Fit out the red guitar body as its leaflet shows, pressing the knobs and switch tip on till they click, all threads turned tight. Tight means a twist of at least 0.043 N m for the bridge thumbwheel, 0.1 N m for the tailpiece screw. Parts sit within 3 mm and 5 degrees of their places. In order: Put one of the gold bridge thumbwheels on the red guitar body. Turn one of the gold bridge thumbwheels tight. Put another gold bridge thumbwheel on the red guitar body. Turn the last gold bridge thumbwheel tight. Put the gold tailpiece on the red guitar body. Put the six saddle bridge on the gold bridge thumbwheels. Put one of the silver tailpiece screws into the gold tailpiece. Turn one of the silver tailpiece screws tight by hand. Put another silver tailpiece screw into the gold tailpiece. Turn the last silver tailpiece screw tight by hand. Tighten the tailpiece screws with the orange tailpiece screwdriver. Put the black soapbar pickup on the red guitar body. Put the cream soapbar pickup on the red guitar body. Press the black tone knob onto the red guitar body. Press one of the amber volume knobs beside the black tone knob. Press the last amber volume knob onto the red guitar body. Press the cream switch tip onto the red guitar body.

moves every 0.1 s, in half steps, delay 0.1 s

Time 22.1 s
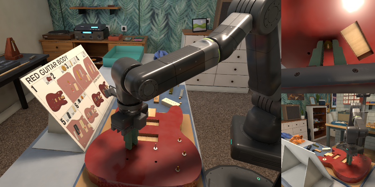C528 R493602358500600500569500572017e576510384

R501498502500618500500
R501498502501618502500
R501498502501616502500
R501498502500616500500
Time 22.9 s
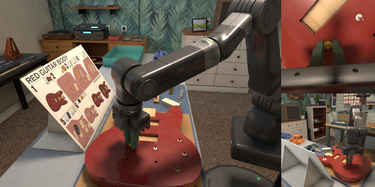C528 R493603358500600500568500427017e576510384

hold
hold
R501498504500498500510
R501498504500498500508
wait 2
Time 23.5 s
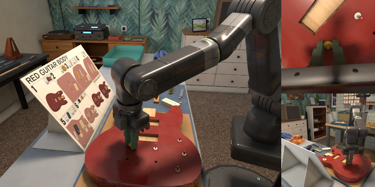C528 R493603358500600500567500426017e576510384

hold
R502498499
R502498499501490502500
R503498501501450502500
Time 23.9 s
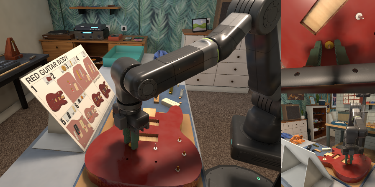C528 R493602358500600500567500426025e575511384

R504498501500406500500
R503498501500386500500
R503498501500384500500
R503498501500384500500
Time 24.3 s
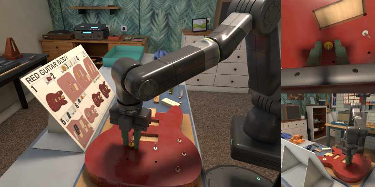C528 R493603358500600500597500476025e576510384

R503498501500382500500
R503498501500382500500
R503498501500382500500
R502498499500382500500
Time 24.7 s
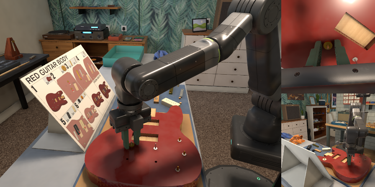C528 R493602358500600500580500561025e576510384

R502498499500384500500
R503498501500384500500
R503498501500382500500
R501498502500382500500
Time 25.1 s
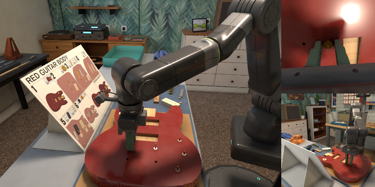C528 R493602358500600500503500600025e576510384

R501498502500382500500
R503498501500384500500
R503498501500384500500
R503498501501382502500
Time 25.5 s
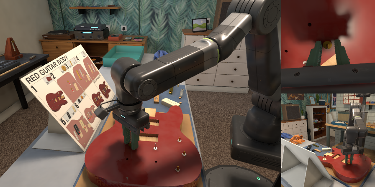C528 R493603358500600500424500565025e575510384

R503498501501382502500
R502498499500382500500
R503498501500382500500
R503498501500384500500
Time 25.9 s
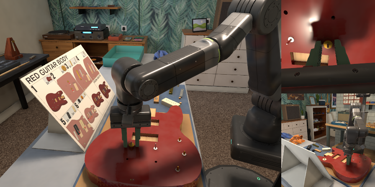C528 R493602358500600500402500481025e576510384

R503496501500384500500
R503498501500382500500
R503498501500390500475
R503498501498432501500
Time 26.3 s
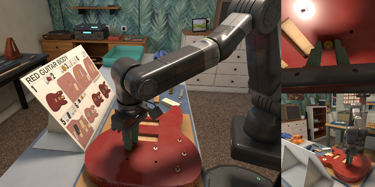C528 R493602358500600500453500412025e576510384

hold
hold
R501498502500500500500
hold
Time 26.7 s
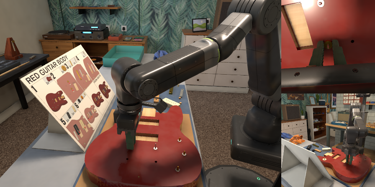C528 R493603358500600499482499402016e576510384

R501498502501508502500
R501498502501550502500
R501498502500594500500
R501498504500614500500
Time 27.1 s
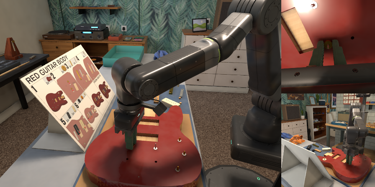C528 R493603358500600500457500410016e576510384

R501498504500618500500
R501498502500618500500
R501498502500618500500
R503498501500618500500
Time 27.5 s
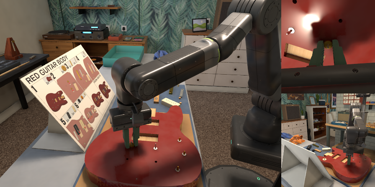C528 R493603358500600499403500476016e576510384

R503498501500618500500
R501498502500618500500
R500498500500618500500
R500498500500618500500
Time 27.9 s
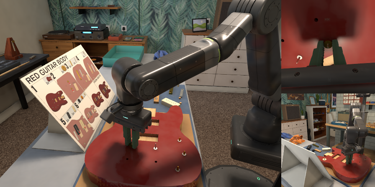C528 R493603358500600500421500561016e576510384

R501498502500616500500
R499498503500616500500
R499498503500618500500
R499498503501618502500
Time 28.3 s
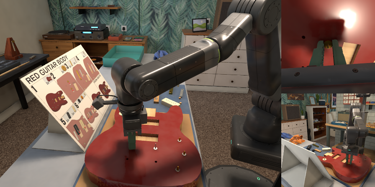C528 R493603358501600500497500600016e576510384

R499498503501618502500
R499498503501618502500
R499498504501618502500
R499498504500618500500
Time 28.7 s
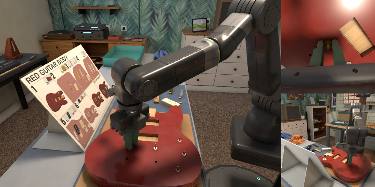C528 R493603358500600500577500564016e576511384

R499498504500618500500
R501498504501616502500
R501498504501616502500
R501498504500618500500
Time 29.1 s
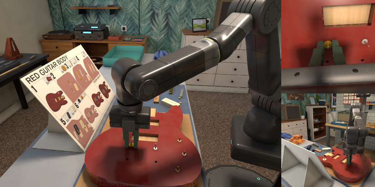C528 R493603358500600499598500481016e576510384

R501498504502610499500
R501498504502568499500
R501498504500524500500
hold
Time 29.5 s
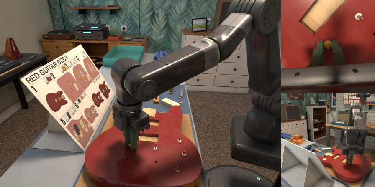C528 R493603358500600500567500426016e576511384

hold
R503498503500498500510
R503498503500498500509
hold
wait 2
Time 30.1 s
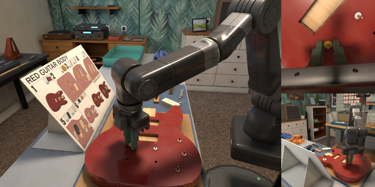C528 R493603358500600499567500426026e576510384

hold
R503498501500492500500
R503498501500450500500
R501498502500406500500
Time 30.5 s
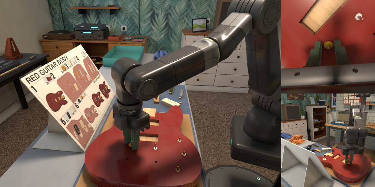C528 R493603358500600500569500428025e576510384

R503498501501388502500
R503498501501384502500
R503498501500382500500
R503498501500382500500
